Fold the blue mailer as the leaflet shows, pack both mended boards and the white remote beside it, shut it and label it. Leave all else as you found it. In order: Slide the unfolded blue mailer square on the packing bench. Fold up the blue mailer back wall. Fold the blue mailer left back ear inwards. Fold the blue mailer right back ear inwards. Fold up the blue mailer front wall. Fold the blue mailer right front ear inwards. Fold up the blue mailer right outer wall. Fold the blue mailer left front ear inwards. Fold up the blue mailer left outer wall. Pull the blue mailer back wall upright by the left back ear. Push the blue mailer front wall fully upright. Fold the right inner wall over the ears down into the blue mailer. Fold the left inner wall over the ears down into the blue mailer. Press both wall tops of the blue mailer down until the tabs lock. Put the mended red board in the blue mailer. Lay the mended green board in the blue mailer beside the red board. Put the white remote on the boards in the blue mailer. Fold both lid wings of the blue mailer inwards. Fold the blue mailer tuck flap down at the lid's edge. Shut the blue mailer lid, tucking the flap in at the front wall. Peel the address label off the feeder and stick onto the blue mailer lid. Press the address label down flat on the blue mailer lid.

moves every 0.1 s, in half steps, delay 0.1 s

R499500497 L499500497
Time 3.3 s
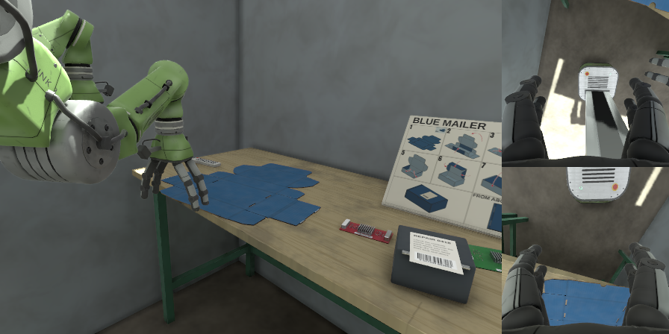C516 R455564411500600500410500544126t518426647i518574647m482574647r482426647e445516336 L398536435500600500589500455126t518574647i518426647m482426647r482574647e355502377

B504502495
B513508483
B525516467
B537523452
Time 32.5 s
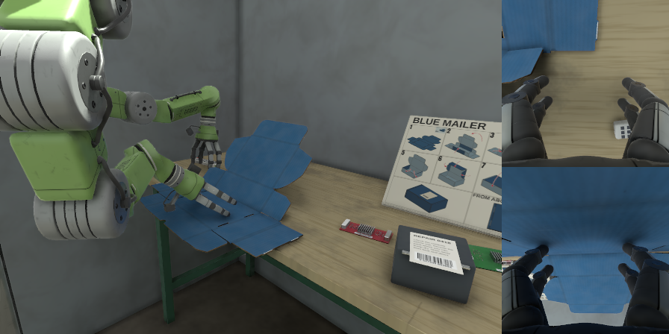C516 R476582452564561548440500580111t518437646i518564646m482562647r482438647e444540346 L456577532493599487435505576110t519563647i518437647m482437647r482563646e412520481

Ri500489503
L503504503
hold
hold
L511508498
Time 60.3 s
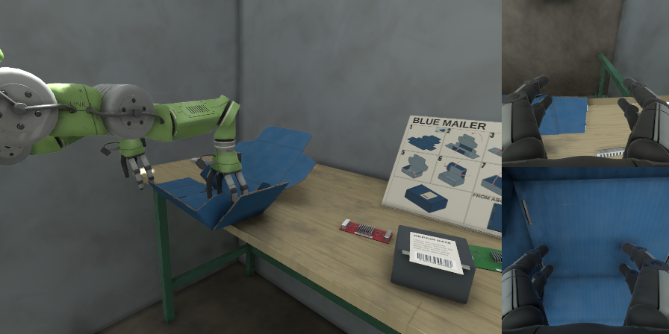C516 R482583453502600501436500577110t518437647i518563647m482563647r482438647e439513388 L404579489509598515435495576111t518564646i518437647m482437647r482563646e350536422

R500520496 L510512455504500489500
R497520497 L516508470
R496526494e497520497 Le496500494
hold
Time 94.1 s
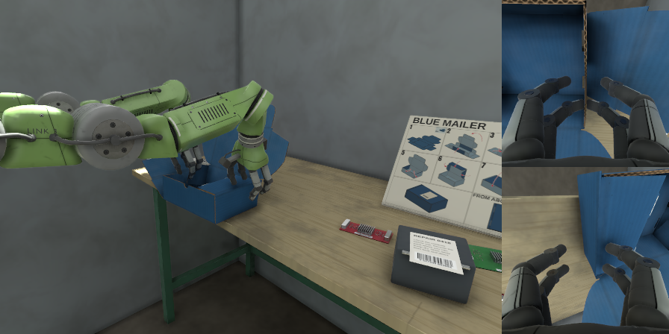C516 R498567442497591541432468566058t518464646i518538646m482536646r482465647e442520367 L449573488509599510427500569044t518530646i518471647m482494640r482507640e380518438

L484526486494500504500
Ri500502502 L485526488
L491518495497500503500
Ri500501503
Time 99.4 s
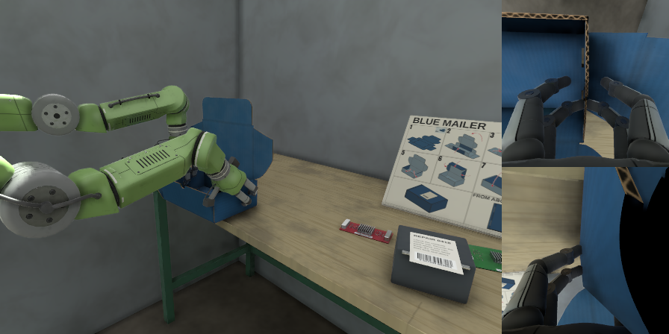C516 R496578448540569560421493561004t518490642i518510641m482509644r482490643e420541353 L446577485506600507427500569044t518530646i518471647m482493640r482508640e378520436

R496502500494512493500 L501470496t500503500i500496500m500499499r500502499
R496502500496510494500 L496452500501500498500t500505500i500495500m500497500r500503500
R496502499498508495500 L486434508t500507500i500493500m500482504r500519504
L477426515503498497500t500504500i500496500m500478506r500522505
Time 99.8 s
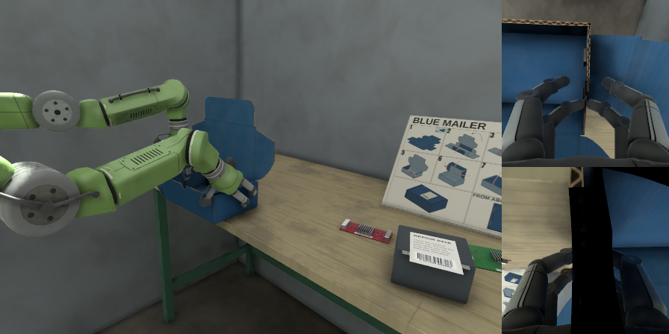C516 R496579448547570554426499567003t518490643i518509641m482508644r482489643e418541354 L446571484506600507427500569049t518533646i518468647m482491640r482510640e379517436

R498500499 L464436534504498495500t500501500i500499500m500479505r500520505
L446460555504500495500m500487503r500512503
L428478578506500496500m500493501
L418486595510500495500t500499500m500496501r500503501
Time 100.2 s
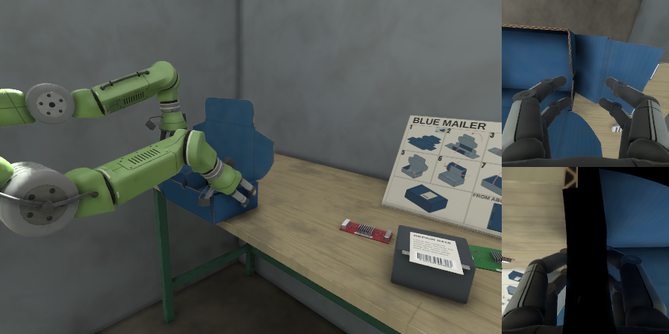C516 R496579448549569553427500568003t518490643i518509641m482508644r482489643e418541354 L439559491509599509427501568057t518536646i518464647m482469646r482532646e374513438

L418492606512498496500
L423498610514498497500
L435504602513498499500r500501500
L447512587513498499500
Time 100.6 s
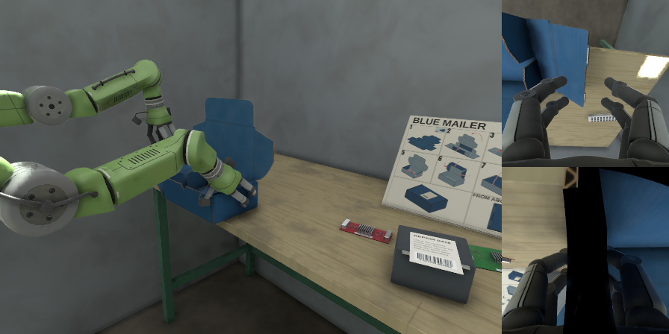C516 R495579448549569553427500568003t518490643i518509640m482508644r482489643e418541354 L423557513512598516426498568055t518536646i518464647m482465647r482535647e368515444

L463534559
L479560533506500500500
L491570514
L495566502
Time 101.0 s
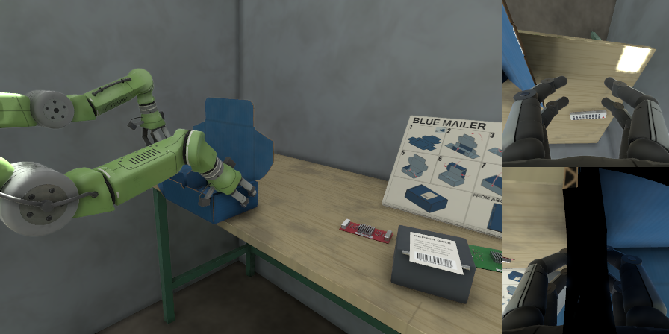C516 R495579448549569553427500568003t518490643i518509640m482508644r482489643e418541354 L414564527513597522426495567055t518536646i518464647m482465647r482535647e365519449

L498544499
L499518497
hold
hold
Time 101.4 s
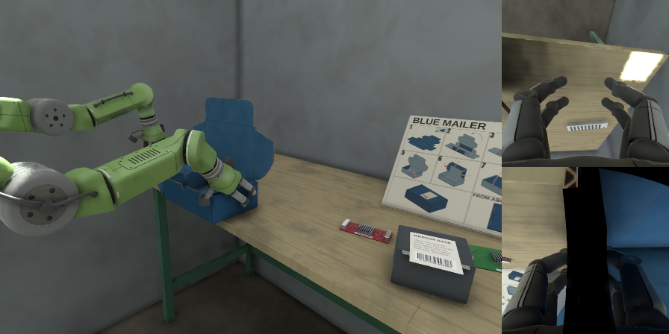C516 R495579448549569553427500568003t518490643i518509640m482508644r482489643e418541354 L414574528513597523426494567055t518536646i518464647m482465647r482535647e364523449

Ri500476485m500465475
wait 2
L501500496
hold
L500498496
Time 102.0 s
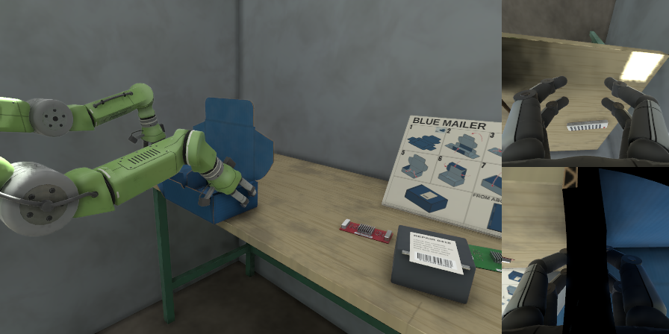C516 R495579448549569553427500568003t518490643i518509640m482508644r482489643e418541354 L414574527513596523426494567055t518536646i518464647m482465647r482535647e364523448

hold
hold
L512484492503500503500e507500498
L523468483506500507500e517496494
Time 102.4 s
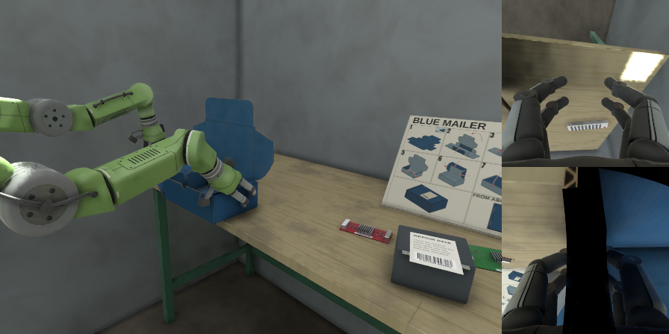C516 R495579448549569553427500568003t518490643i518509640m482508644r482489643e418541354 L414573527513596523426494567055t518536646i518464647m482465647r482535647e364523448

L531458480508500507500e522490493
L532456478507500509500
L531456475507500509500
L531456473509498510500
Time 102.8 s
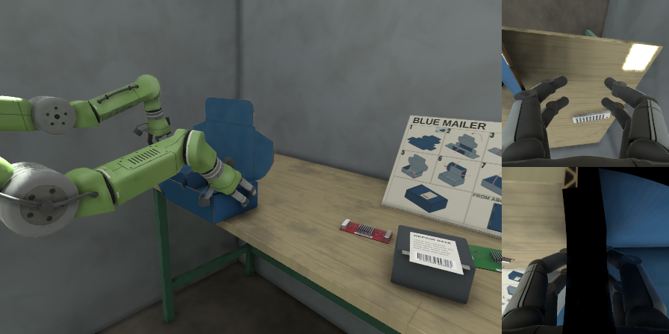C516 R495579448549569553427500568003t518490643i518509640m482508644r482489643e418542354 L420565523507596528426486566055t518536646i518465647m482465647r482535647e368522446

Rt500516492i500476484r500530483 L530458471510498508500
L529458468510498508500
L528462465507496509500
L530466464505496508500
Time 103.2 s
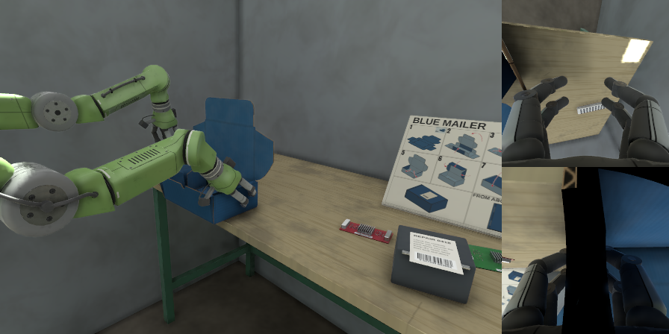C516 R495579448549569553427500568003t518489643i518509640m482508644r482489644e418542354 L426556517501594535427477564055t518536646i518465647m482465647r482535647e372519443

L533470463506498507500
L534472461507498505500
L536476460505498504500
L536480460503498503500
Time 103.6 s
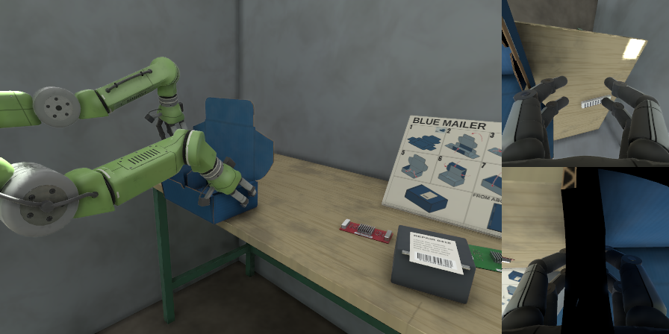C516 R495579448549569553427500568003t518489643i518509640m482508644r482489644e418542354 L433550510496592539426471561055t518536646i518465647m482465647r482535647e377515440

L536484460
L536490460i500499499
L535496462497502497500
L535504464494504493500
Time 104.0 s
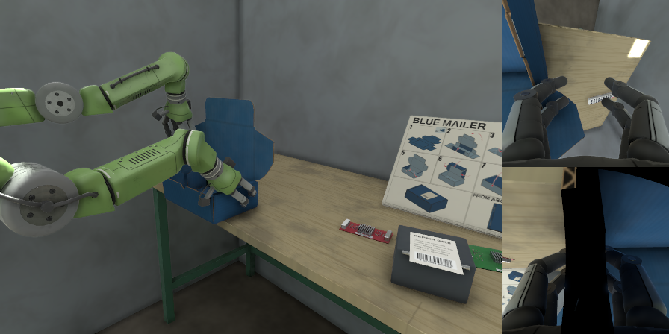C516 R495579448549569553427500568003t518489643i518509640m482508644r482489644e418542354 L441548502495592540426469560055t518536646i518465647m482465647r482535647e381513437

L531508467491504490500
L529512468489504490500
L528518470486504486500
L529524472483506483500i500498501
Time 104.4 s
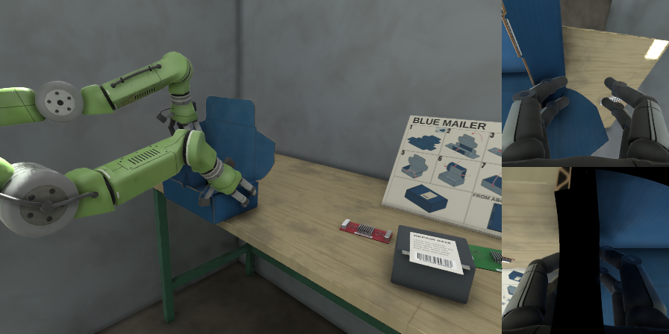C516 R496579448549569552427500568003t518489643i518508640m482507644r482489644e418542354 L448550495502594534427478564054t518536646i518466646m482465647r482535647e383512436

L527528478479508477500i500497501
L526534482474510473500i500496501
L520540486471512470500i500496501
L517544489471512470500i500494501
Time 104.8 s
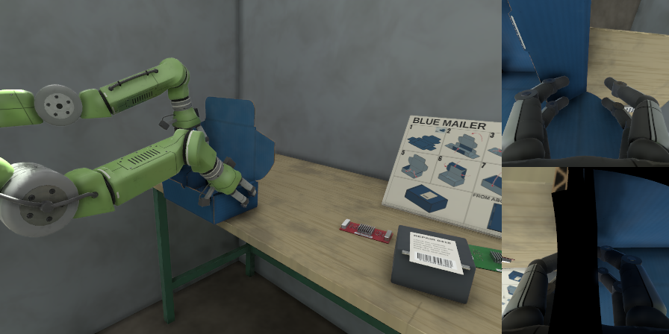C516 R495579448549569553427500568003t518489643i518508640m482507644r482489644e418542354 L454557490519597517429501570052t518536646i518468646m482465647r482535647e381514437

L511548493476508474500i500493501
L506552496480506480500i500493501
L500552500487506484500i500493500
L497546503491504490500
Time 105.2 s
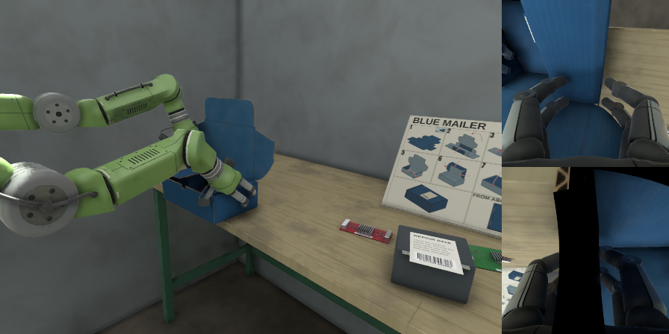C516 R495579448549569552427500568003t518489643i518508640m482507644r482489644e418542354 L457566489536593499436525572056t518536646i518464647m482465647r482535647e376519440

L496530500496502494500i500497500
hold
L498504499i500502501
Li500503501
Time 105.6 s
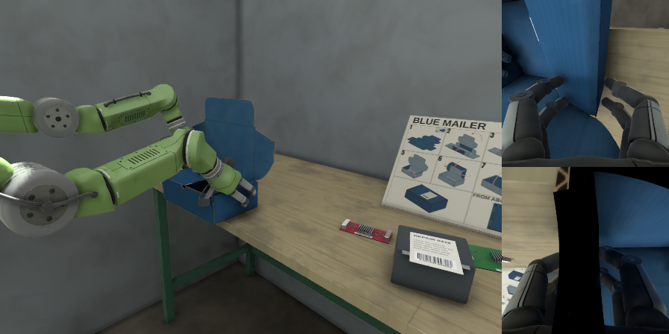C516 R495579448549569552427500568003t518489643i518508640m482507644r482489644e418542354 L456571489540592495438531572061t518536646i518459647m482465647r482535647e374522441

Li500504501
Li500505500
L499500497504498501500t500497500i500500499m500503500r500497500
L496504492518494498500t500495500m500505500r500495500
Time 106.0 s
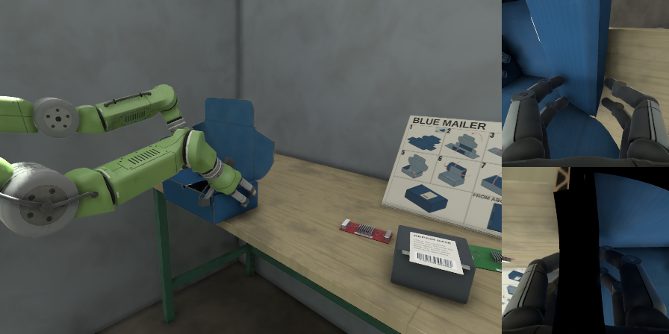C516 R495579448549569552427500568003t518489643i518508640m482507644r482489644e418542354 L456572489539592496438530572060t518536646i518460647m482465647r482535647e374522441

L494510487536490496500r500495500
L494512483544488495500t500495500m500505500r500495500
L494512483545488493500t500495500m500505500r500495500
L493512489539488493500t500495500m500505500r500495500
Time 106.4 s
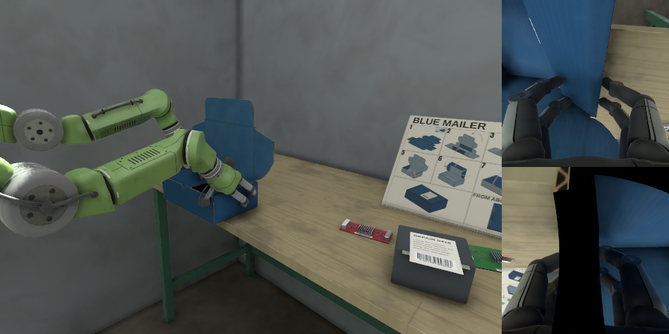C516 R495579448549569552427500568003t518489643i518508640m482507644r482489644e418542354 L456573488541589520433515573056t518530647i518458646m482470647r482530647e369529432

L493514495531490492500t500501500m500505500r500499500
L496516499527490491500m500505500
L494518498527490491500t500502500i500500501m500505500
L494516500529490491500m500505500
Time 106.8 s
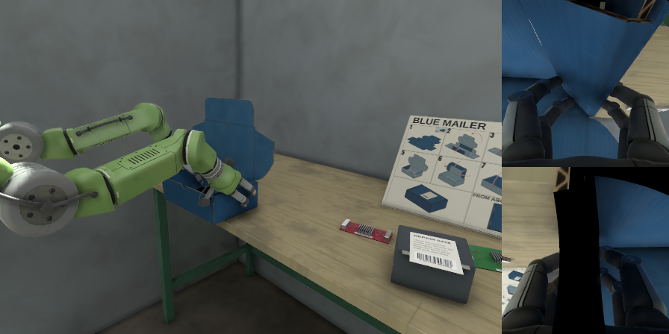C516 R495579448549569552427500568003t518489643i518508640m482507644r482489644e418542354 L455576488544580541429503570056t518530647i518458646m482476647r482528647e362536423

L493516502526492493500m500505500
L495510502515498493500t500499500i500502500m500501500r500497499
L495504502505502493500t500493498i500510499m500508497r500490497
Ri500476484r500531482 L492500504500506496500i500510499m500509497r500490498
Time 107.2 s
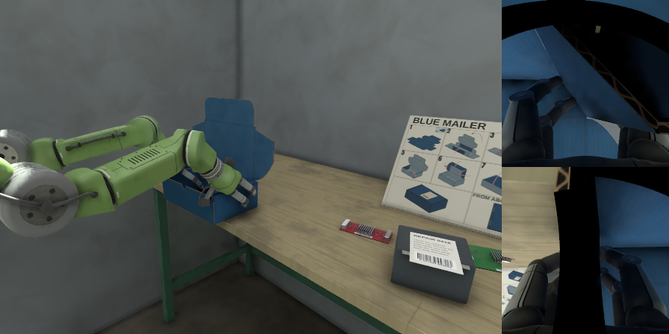C516 R495579448549569553427500568003t518489643i518508640m482507644r482489644e418542354 L454578488547571553426498568056t518530647i518458647m482478647r482528647e357540419

L492500504498506495500t500494499i500510499r500492498
L492498504496506494500t500496500i500509499m500509498r500493499
L494496504496506494500t500495500i500509499m500511498r500492499
L494496504498506495500t500494499i500510498m500512496r500491498
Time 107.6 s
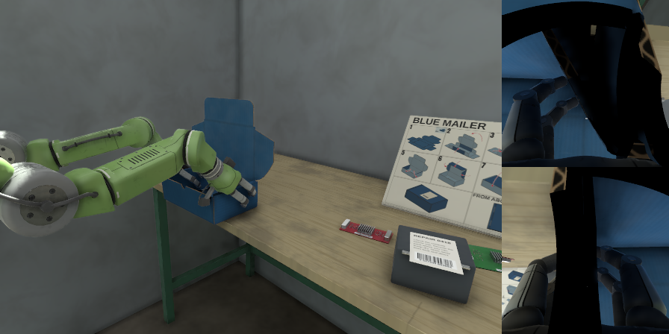C516 R495579448549569553427500568003t518489643i518508640m482507644r482489644e418542354 L453578488551570549429502571040t518522645i518466646m482482646r482520645e355541418

L494496504498506495500t500494498i500510498m500514495r500490497
L492496504496506494500t500495499i500509499m500515495r500490497
L492496504496506494500t500496499i500507499m500515495r500490497
L495498502498506495500t500496499i500506499m500515494r500490497
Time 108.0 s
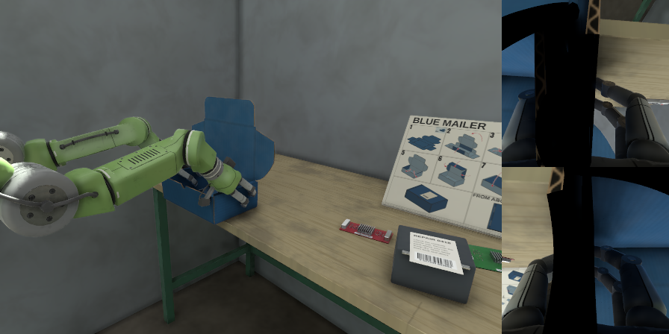C516 R495579448549569553427500568003t518489643i518508640m482507644r482489644e418542354 L452578489556570545433507574024t518516644i518476645m482485646r482514644e353541418

L495496502498506495500i500506498m500516493r500490496
Lt500496498i500507498m500517492r500489496
Lt500496498i500508497m500519491r500488495
L497498501t500496498i500509497m500520490r500487495
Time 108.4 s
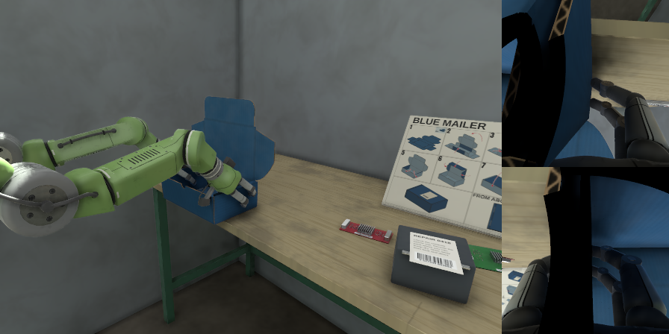C516 R495579448549569553427500568003t518489643i518508640m482507644r482489644e418542354 L452578489559569542435509576020t518514643i518478644m482486646r482513643e352541418

Lt500495498i500510496m500522489r500486494
Lt500494498i500511497m500523489r500485494
Li500512496m500524488r500484493
L497498501498502499500t500493497i500513495m500525487r500483492
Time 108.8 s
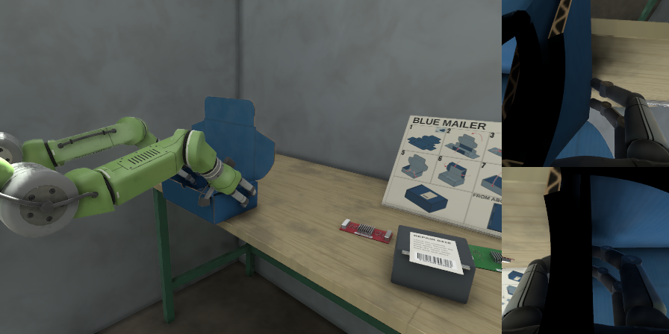C516 R495579448549569553427500568003t518489643i518508640m482507644r482489644e418542354 L452578489559569542435509576018t518513643i518479644m482486646r482513643e352541418

L497496501497504497500i500514495m500526486r500481491
L497496501497504497500t500492496i500515494m500527485r500480491
L496496500497504497500t500491496i500516494m500528485r500480491
L496496500495506496500t500490496i500517494m500529484r500479490
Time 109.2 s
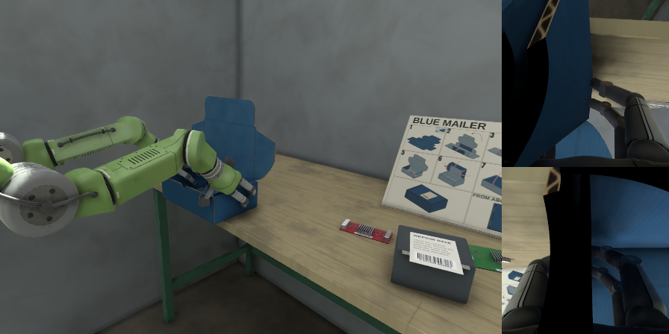C516 R495579448549569553427500568003t518489643i518508640m482507644r482489644e418542354 L452577490561569539437512577017t518513643i518480644m482486645r482512643e352541419

L497496501495506496500i500518493m500530483r500478490
L497496501497506497500t500490495i500518492m500531481r500477488
L498496499497506497500t500489495i500518492m500532481r500477488
L496496499497504497500i500518492m500533480r500476487
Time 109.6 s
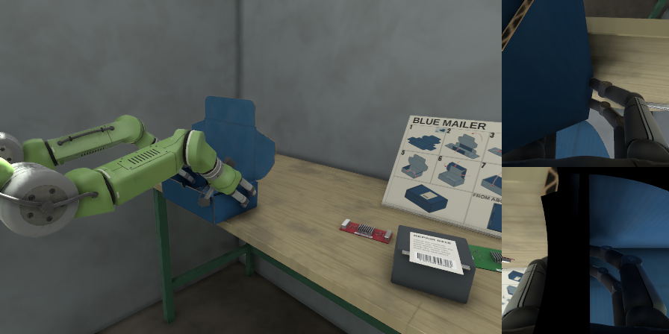C516 R495579448549569553427500568003t518489643i518508640m482507644r482489644e418542354 L451577490564568535441515579012t518511642i518483643m482488645r482510642e351541419

Lt500489495m500533480r500476487
Lt500489495i500511496m500532480r500476487
Lt500488494i500512495m500533478r500475486
Re502486501 L500498500i500513494m500534477r500474485e500488500
R506500496 L508498496t500487493i500514493m500535476r500473484
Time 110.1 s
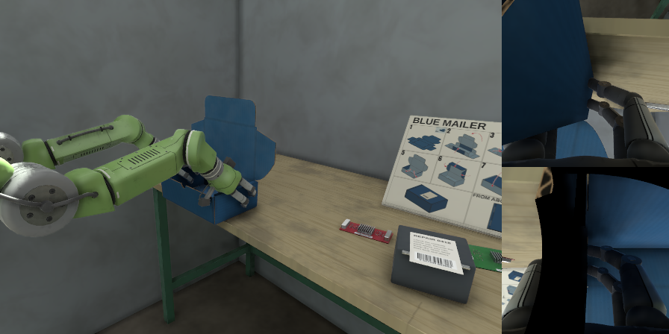C516 R495579448549569553427500568003t518489643i518508640m482507644r482489644e418542354 L451577490565568534442516580005t518509642i518488642m482490644r482509642e351541419

R515500493 L519498494502498501500
R528500489500502500500t500516492i500475483m500466476 L533502491503496503500
R540498485500504500500 L547500490505494504500
R552498481500504500500 L559500485505494504500i500513494
